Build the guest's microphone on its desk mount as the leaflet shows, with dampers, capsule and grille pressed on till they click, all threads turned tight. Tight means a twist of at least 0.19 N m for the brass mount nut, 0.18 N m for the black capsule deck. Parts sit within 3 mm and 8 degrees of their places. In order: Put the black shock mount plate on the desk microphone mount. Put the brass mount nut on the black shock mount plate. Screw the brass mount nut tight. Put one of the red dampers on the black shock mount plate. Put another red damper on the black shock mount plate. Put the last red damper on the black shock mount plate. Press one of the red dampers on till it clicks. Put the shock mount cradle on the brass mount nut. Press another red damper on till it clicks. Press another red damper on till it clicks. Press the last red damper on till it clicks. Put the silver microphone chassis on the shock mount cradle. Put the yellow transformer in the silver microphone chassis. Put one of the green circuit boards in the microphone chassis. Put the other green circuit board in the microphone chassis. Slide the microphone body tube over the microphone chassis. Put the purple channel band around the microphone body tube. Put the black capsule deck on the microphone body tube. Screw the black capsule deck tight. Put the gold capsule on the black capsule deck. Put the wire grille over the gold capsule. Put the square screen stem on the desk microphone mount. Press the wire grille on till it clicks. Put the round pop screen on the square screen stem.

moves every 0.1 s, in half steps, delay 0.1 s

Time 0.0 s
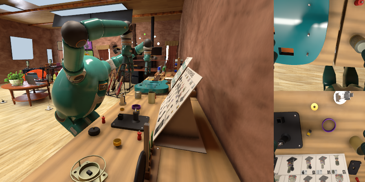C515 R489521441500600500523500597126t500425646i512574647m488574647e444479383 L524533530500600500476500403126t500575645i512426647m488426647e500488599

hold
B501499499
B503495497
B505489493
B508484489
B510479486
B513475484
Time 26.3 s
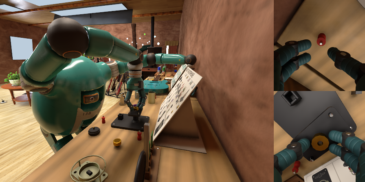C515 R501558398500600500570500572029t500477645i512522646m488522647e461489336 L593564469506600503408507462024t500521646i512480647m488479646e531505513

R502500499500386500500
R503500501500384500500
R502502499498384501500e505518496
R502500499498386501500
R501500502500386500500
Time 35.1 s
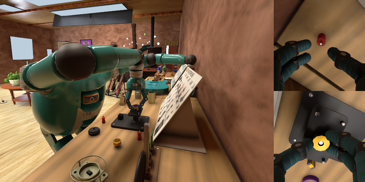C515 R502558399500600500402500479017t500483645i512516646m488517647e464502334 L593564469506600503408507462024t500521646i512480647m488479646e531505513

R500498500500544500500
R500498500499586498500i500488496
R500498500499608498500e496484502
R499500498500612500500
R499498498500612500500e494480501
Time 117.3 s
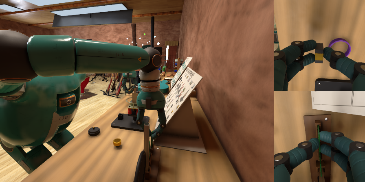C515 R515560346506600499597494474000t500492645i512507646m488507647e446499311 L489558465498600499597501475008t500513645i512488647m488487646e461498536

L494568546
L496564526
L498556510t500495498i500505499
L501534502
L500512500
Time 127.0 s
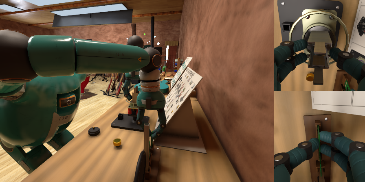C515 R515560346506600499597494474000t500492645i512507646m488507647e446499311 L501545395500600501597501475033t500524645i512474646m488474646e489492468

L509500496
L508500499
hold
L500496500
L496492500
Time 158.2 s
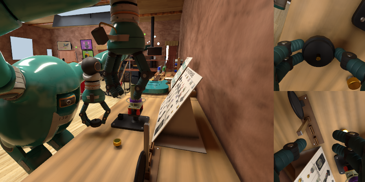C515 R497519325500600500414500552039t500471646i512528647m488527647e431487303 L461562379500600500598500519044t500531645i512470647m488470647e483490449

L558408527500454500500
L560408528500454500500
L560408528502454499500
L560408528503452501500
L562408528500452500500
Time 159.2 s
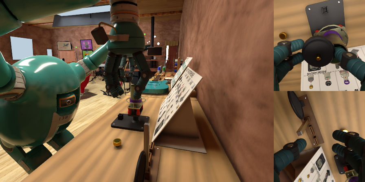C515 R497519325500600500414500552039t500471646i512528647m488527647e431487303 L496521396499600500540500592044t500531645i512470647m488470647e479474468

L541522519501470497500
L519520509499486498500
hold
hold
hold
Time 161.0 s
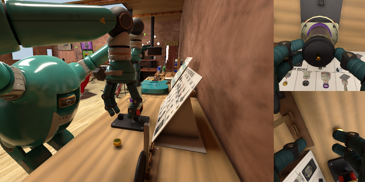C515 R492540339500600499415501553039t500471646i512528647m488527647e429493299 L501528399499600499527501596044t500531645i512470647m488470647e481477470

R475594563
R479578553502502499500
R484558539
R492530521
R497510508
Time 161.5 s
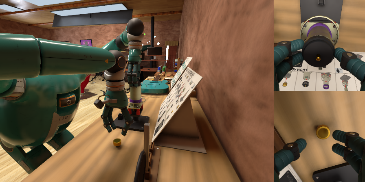C515 R485564354500600500416500554039t500471646i512528647m488527647e434500300 L501529399499600499527501596044t500531645i512470647m488469647e481477470

hold
hold
R502500499
hold
L500502500500526500500t500487497i500511497m500511497
L500502500500570500500t500483496i500514497m500514497
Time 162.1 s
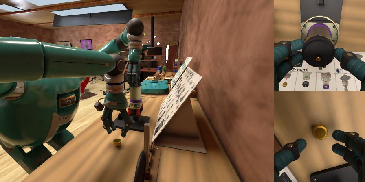C515 R485564355501600500416500554039t500471646i512528647m488527647e434500300 L501529399499600499529501596044t500531645i512470647m488469647e481477470

L502502499500604500500i500514496e508514499
L501502497499614498500t500482495
L499502498501616497500i500514496
L499502498501618497500
L499502498500618500500
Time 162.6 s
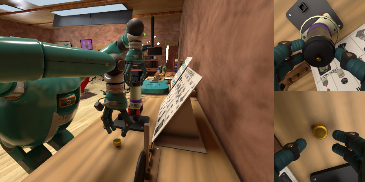C515 R485564355501600500416500554039t500471646i512528647m488527647e434500300 L501529399500600500595500532043t500530645i512471646m488470646e484482470

L499502498500616500500
L499502498500616500500
L499502498500618500500
L499502498500618500500
L497502499500618500500e505512496
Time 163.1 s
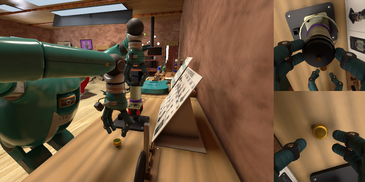C515 R485564355500600500416500554039t500471646i512528647m488527647e434500300 L501529398500600500573500432043t500530645i512471646m488470646e487488469

L497502499500616500500
L497502499500616500500
L497502499500616500500e500500500
L497502499500618500500
L498502501500618500500e500498500
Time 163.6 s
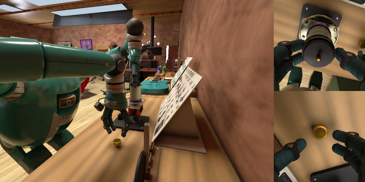C515 R485564355501600500416500554039t500471646i512528647m488527647e434500300 L501528398500600500475500403043t500530645i512471646m488470646e487489468

L500502500500616500500e497492503
L498502501500616500500
L498502501500618500500
L498502501501618502500e499498503
L500502500501616502500
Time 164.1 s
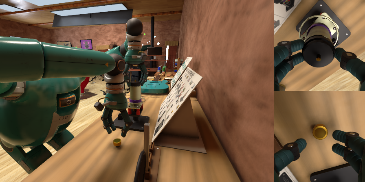C515 R485564355500600500416500554039t500471646i512528647m488527647e434500300 L500529398500600500403500476043t500530645i512470646m488470646e487489468

L500502500500616500500
L501502502498616501500e500498504
L501502502500618500500
L500502500500618500500e501504502
L500502500501590502500
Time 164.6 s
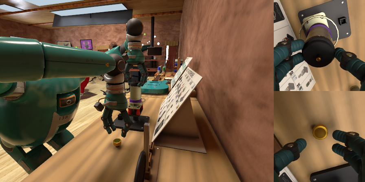C515 R485564355500600500416500554039t500471646i512528647m488527647e434500300 L500529398500600500425500566043t500530645i512471646m488470646e487490469

L500502500500544500500
L500502500500512500500
hold
hold
Lt500491498i500507499m500507499
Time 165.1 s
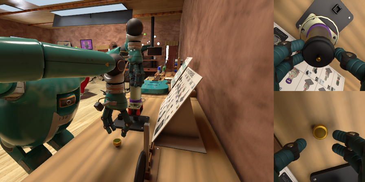C515 R485564355501600500416500554039t500471646i512528647m488527647e434500300 L500529399500600500458500591045t500532645i512469646m488469647e488491469

Lt500499500i500501500m500500501
Lt500502500i500499500m500498500
Lt500503500i500497500m500497500
Lt500503500i500496500m500496500
L500502500t500505500i500495500m500495500
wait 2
Lm500499500
hold
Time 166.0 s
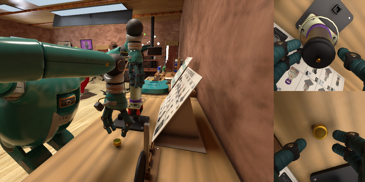C515 R485564355501600500416500554039t500471646i512528647m488527647e434500300 L500529399500600500458500591056t500537645i512464646m488463647e488491469

L500498500500474500500
L500496500500428500500
L499498498500396500500
L499498498500384500500e491478504
L499498498500382500500
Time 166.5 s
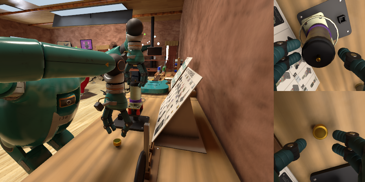C515 R485564355501600500416500554039t500471646i512528647m488527647e434500300 L500529398500600500417500555056t500537645i512464646m488463647e487489469

L500498500500382500500
L500502500500382500500
L502500499500382500500e490478502
L502500499500382500500
L500498500500382500500
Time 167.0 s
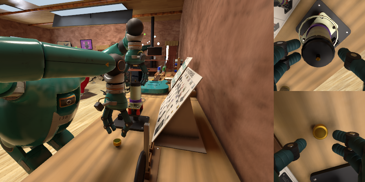C515 R485564355501600500416500554039t500471646i512528647m488527647e434500300 L500529398499600500418500442056t500537645i512464646m488463647e484483469

L500500500500382500500
L502500499500382500500e487476499
L502500499502382499500
L500498500502382499500
L500500500500382500500
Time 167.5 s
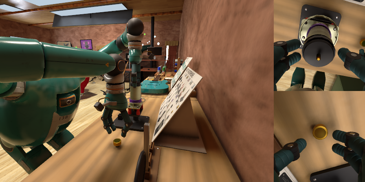C515 R485564355500600500416500554039t500471646i512528647m488527647e434500300 L500529398499600501513501401056t500537645i512464646m488463647e481477469

L503500501499382498500e485476500
L503500501499382498500
L500498500500382500500
L500500500500382500500e483478496
L500500500500382500500
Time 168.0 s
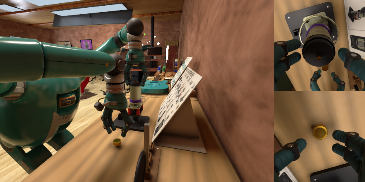C515 R485564355500600500416500554039t500471646i512528647m488527647e434500300 L501529398500600500594501465056t500537645i512464646m488463647e477472468

L501498502500382500500
L501498502499382498500e478472494
L501500502499404498500t500492500i500508501m500509500
L500500500498444501500t500498500i500501501m500502500
L500502500498478501500t500492499i500506500m500506499
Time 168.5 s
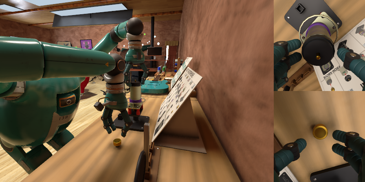C515 R485564355501600500416500554039t500471646i512528647m488527647e434500300 L501529398500600500587500548050t500534645i512467647m488467647e473466467

L500500500500494500500t500495500i500505500m500506500
Lm500505500
Lt500497500i500503500m500503500
Lt500490497i500507498m500507498
Lt500483495i500512497m500512497
L500502500500526500500t500482495i500513497m500513497e520524506
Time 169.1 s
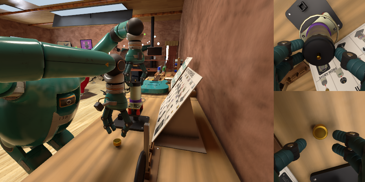C515 R485564355500600500416500554039t500471646i512528647m488527647e434500300 L501529398500600500585500553043t500530645i512470647m488470647e473466467

L500502500500568500500t500482495i500515497m500514497e536544513
L500504500501600502500
L500504500500612500500
L499502498500612500500
L500504500502612499500
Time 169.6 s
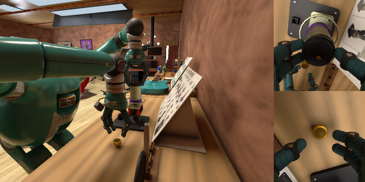C515 R485564355501600500416500554039t500471646i512528647m488527647e434500300 L501529398500600500596500472043t500530645i512470647m488470647e480475469

L500504500502612499500
L498504501500612500500e511516500
L499504498501612502500
L500504500500612500500e506512499
L500504500500612500500
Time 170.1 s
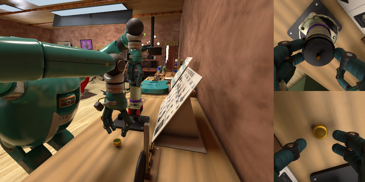C515 R485564355500600500416500554039t500471646i512528647m488527647e434500300 L501529398499600500526500403043t500530645i512470647m488470647e483480469

L498504501500612500500
L500504500500612500500
L500504500500612500500e508514499
L500504500500612500500
L497504499500612500500
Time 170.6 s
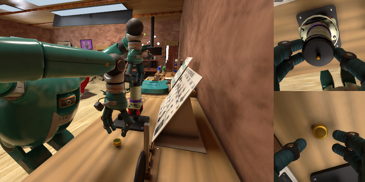C515 R485564355501600500416500554039t500471646i512528647m488527647e434500300 L500529398500600500431500428043t500530645i512470647m488470647e485484469

L500504500500612500500
L500504500500612500500
L500504500500612500500e506512498
L497504499501614502500
L499504498501614502500
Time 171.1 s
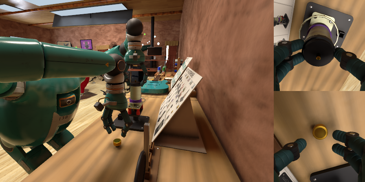C515 R485564355500600500416500554039t500471646i512528647m488527647e434500300 L500529399500600500403500523043t500530645i512470647m488470647e487489469

L500506500500612500500
L498506501500612500500
L497504499500612500500
L499504498501588502500e503510497
L499506498501544502500
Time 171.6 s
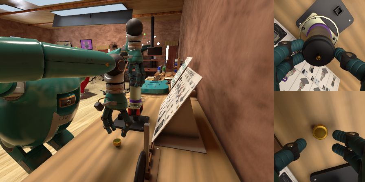C515 R485564355500600500416500554039t500471646i512528647m488527647e434500300 L501529399500600500463500593043t500530645i512470647m488470647e489493468

hold
L497506499500502500500
hold
hold
hold
R499522498 Lt500491498i500507499m500507499
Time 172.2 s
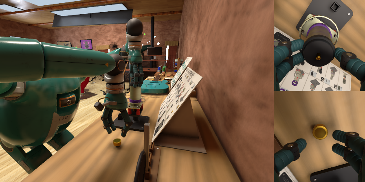C515 R485564355501600500416500554039t500471646i512528647m488527647e434500300 L501529399500600500469500595043t500530645i512470647m488470647e489493468

R498542496e504512500 Lt500499500i500501500m500501500
R499550498e507514501 Lt500502500i500499500m500499500
R498542501t500504500i500495500m500495500 L499504498501492502500t500503500i500497500m500497500
R498526501t500512500i500487500m500487500 L499504498500454500500t500503500i500496500m500496500
R499512498t500512500i500487500 L497500499502414499500t500505500i500495500m500494500e493482503
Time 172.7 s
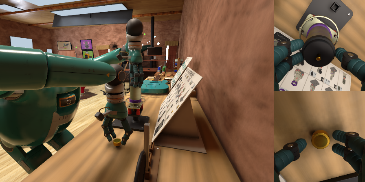C515 R485573355500600500416500555038t500472646i512527647m488527647e435503299 L501529399500600500467500594047t500533645i512468647m488468647e489493468

R502502499500502500500t500504499i500498499m500498499 L497496499502394499500t500505500m500496500e483460507
R500500500t500503498i500497498m500497498 L500498500500390500500t500503500
Rt500507497i500495497m500495497 L502498499500388500500
Rt500508497i500493498m500493498 L502500499500388500500
L500500500499390498500e492480501
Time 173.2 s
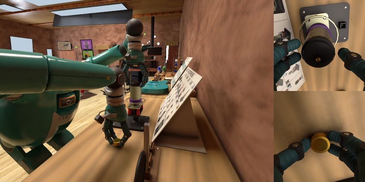C515 R485574354500600500417500555022t500480645i512519646m488519646e435504299 L500529398500600501402499521056t500537645i512464647m488464647e486486469

L500500500499390498500
L499498498500390500500
L502500499500390500500e489480500
L502500499500390500500
L500500500500390500500
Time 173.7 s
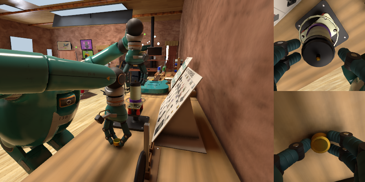C515 R485574354500600500417500555022t500480645i512519646m488519646e435504299 L501529398500600501430500428057t500537645i512464647m488464647e483481469

L500500500500390500500
L502500499499390498500
L502498499499390498500
L500500500500390500500
L500500500500390500500
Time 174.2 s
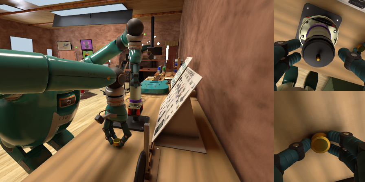C515 R485574354500600500417500555022t500480645i512519646m488519646e435504299 L501529398500600500524501403057t500537645i512464647m488464647e481477469

L503500501500390500500e486478497
L501498502500390500500
L500500500500390500500
L500500500500390500500
L501500502500388500500e497496503
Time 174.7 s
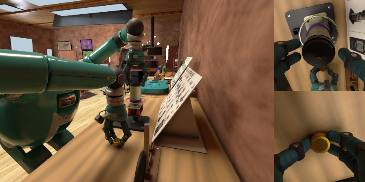C515 R485574354500600500417500555022t500480645i512519646m488519646e435504299 L501529398499600501595501469057t500537645i512464647m488464647e478472468

L501500502500390500500
L501500502500396500500t500496501i500505500m500504500e503504503
L500500500500428500500t500490501m500510500
L500500500500466500500t500493500i500505500m500505500
L500500500500488500500t500494500i500506500m500505500
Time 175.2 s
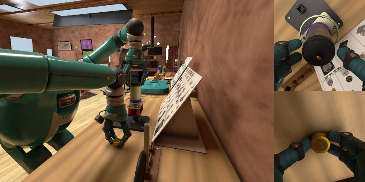C515 R485574354500600500417500555022t500480645i512519646m488519646e435504299 L501529398499600500587500549047t500532646i512467647m488468647e478472469

Lt500500499i500502500m500500499
Lt500492498i500505499m500506499
Lt500485496i500509498m500511498
Lt500480494i500514496m500515496
L500500500500508500500
L500500500500546500500
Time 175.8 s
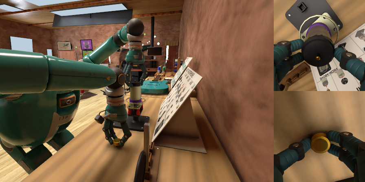C515 R485574354500600500417500555022t500480645i512519646m488519646e435504299 L501529398499600500587501550043t500530645i512469647m488470646e478472469

L499502498500588500500m500514497
L499502498500608500500
L499502498500612500500
L499502498500612500500
L498502501500612500500
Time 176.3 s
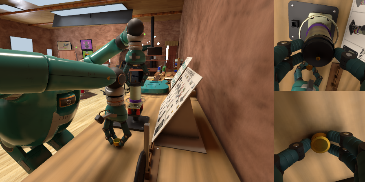C515 R485574354500600500417500555022t500480645i512519646m488519646e435504299 L501529398499600500592501461043t500530645i512469646m488470646e482478469

L498502501500612500500
L498502501500612500500e508516499
L499502498500612500500
L497502499500612500500
L498502501500612500500
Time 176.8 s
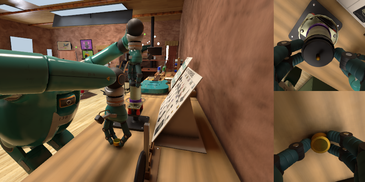C515 R485574354500600500417500555022t500480645i512519646m488519646e435504299 L500529398499600500514500401043t500530645i512469646m488470646e485483469

L500504500500612500500
L500504500500612500500e507514497
L498502501500612500500
L498504501500612500500
L500504500500612500500
